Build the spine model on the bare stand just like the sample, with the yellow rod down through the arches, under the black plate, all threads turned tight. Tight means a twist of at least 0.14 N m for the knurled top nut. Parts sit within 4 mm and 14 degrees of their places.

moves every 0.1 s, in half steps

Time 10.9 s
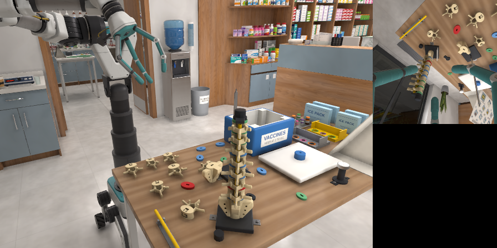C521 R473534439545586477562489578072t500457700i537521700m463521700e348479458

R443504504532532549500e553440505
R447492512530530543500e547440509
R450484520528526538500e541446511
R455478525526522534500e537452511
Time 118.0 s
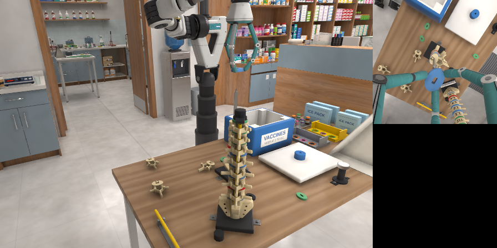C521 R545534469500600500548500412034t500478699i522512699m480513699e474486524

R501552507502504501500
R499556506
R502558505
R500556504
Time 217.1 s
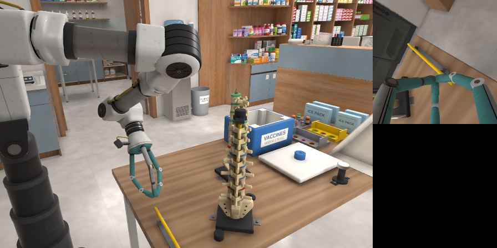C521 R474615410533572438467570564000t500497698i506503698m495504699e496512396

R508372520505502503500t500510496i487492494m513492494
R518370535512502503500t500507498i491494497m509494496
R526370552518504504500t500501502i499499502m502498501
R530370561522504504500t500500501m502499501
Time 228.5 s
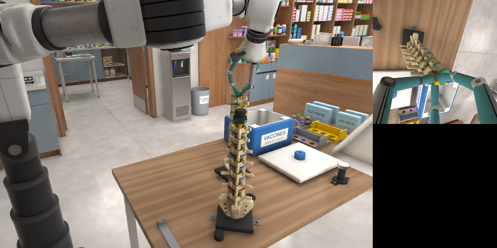C521 R547554463492589545486455588005t500493698i508504699m491505699e495493359

hold
hold
hold
Rt500501500i490499497m509498497
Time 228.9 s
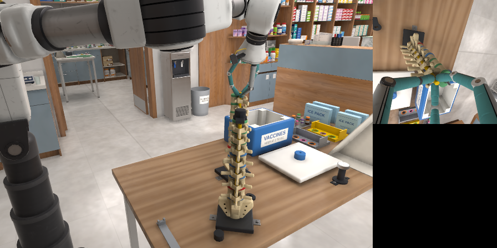C521 R547555463492589545486455588005t500493698i508504699m491505699e495494359

R497496501t500499500i500500501m500500501
Ri501500500m499501500
Rt500498500i501501499m499501499
Rt500497500i501501499m499501499
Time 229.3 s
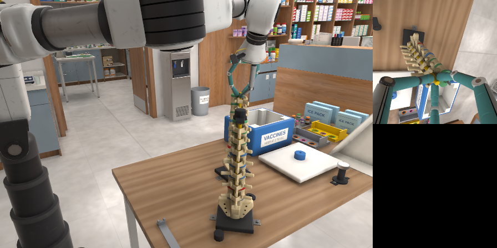C521 R547555463492589545486455588009t500492698i510504699m489506699e495494359

Rt500497500i502502500m498501500
Rt500495500i504503500m496502500
Rt500495501m498501501
Rt500496501
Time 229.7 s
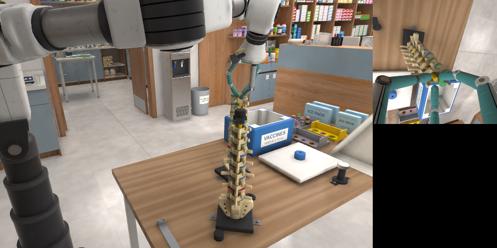C521 R547555463492589545486455588018t500486699i514507699m486508699e495494359

hold
R497496501t500499500
R497492501t500499500
R497480501
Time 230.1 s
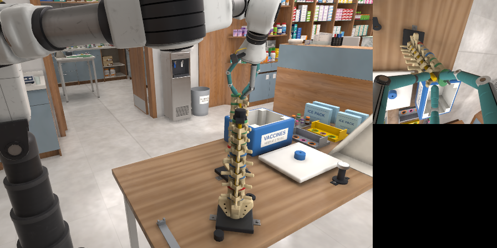C521 R547554463492589545486455588020t500483699i514508699m486508700e495493359

R496466500
R496452500
R496446500
R497452501
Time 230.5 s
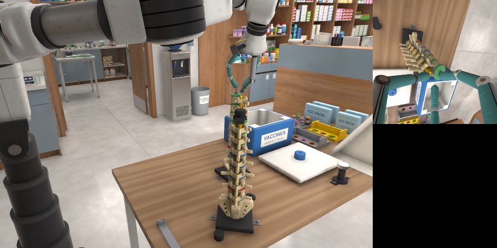C521 R547549463492589545486455588020t500483699i514508699m486508700e495491359

R497468501
hold
hold
hold
hold
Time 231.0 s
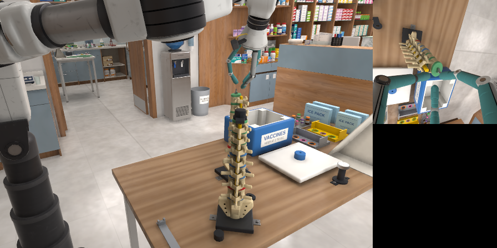C521 R547545463492589545486455588020t500483699i514508699m486508700e495490360

hold
R496500505487490494500t500502500i498499500m503498499
R497506510473480487500t500504500i496498500m505497499
R498510514462472482500t500504500m505498500
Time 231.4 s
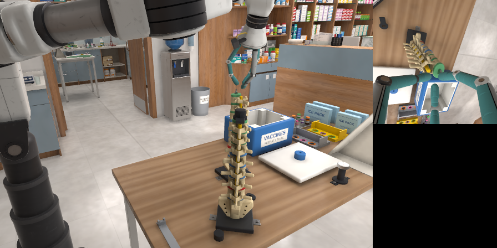C521 R548546463493593537479462590013t500486699i512506699m490506699e495489363

R498514517456468481500t500504500i496498500m504498500e509472593
R498514514453466482500t500504500i497498500m503498500e504472597
R498514513454466485500t500504500i497498500m504498500e503478604
R498518513460470487500t500504500i497498500m503498500e501490594
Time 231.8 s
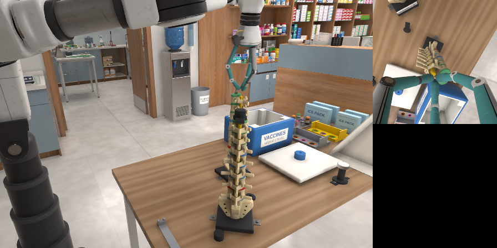C521 R548549464497599513460487591003t500491699i508504699m494504699e496485378

R497520510467474491500t500504500i496498500m504498500e499494577
R497522505477484493500t500504500m503498500
R496520503t500505500i496498500
R498518499t500503499i496498499m504497498
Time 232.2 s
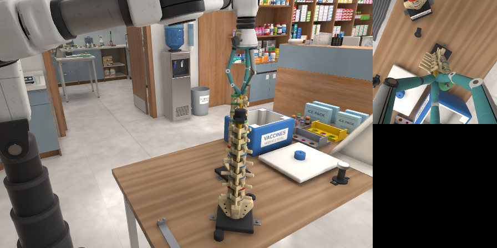C521 R548553464500600501452499588000t500494700i506503700m495503700e496484387

R498516499t500505498i493496497m507495497
R497512501t500505498i493496497m508495497
R496504500
R494500499
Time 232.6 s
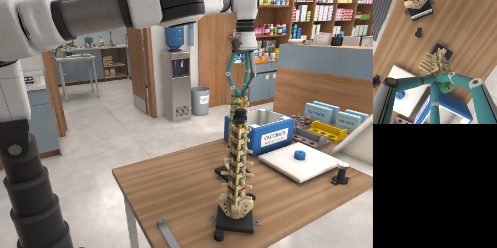C521 R549555464500600500451500587000t500494700i505503700m496503700e496485387

R491500496
R492500494
R492498494
R493494497
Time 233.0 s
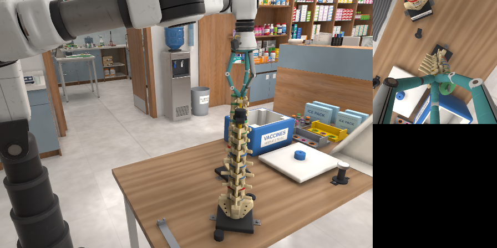C521 R548555463501600500451500587000t500494700i505503700m496503700e496485386

R494490499
R496482500
R497474501
R497460501
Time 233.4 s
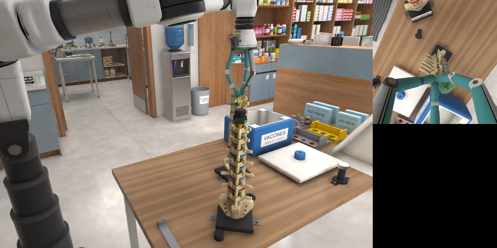C521 R548552463500600500451500587000t500494700i505503700m496503700e496484386

R497452501
R496460500t500505498m507496497
hold
hold
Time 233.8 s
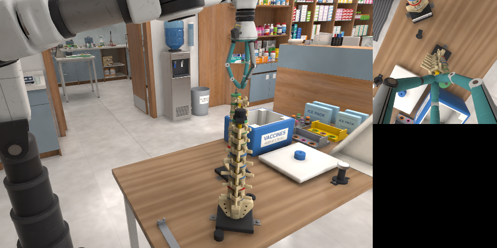C521 R548547463500600500451500587000t500494700i505503700m496503700e496482386

R497494501
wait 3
Rm506497497
R496496498
Rt500504498
hold
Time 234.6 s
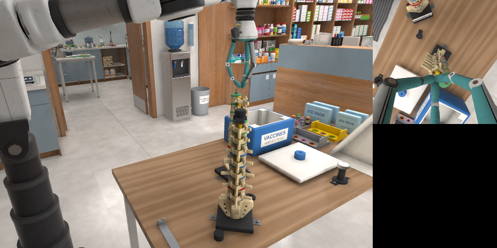C521 R548547463500600500451500587000t500495699i505503700m495503700e496482386

hold
hold
R495492502e505516504
R495478502e506534505
R495460502e509550513
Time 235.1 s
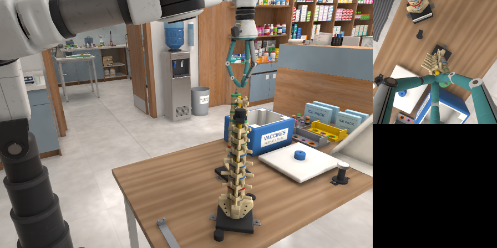C521 R548546463500600500451500587000t500494699i505503700m496503700e496483386

R497446501e507548521
R498440499
hold
R496478498i494496498
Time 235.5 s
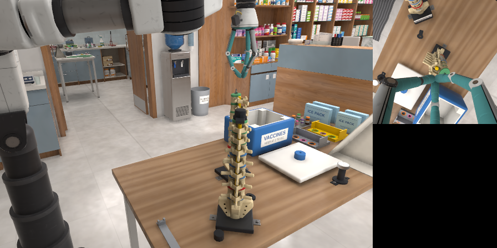C521 R548538463500600500451500587000t500494699i505503700m496503700e497488389

hold
hold
hold
hold
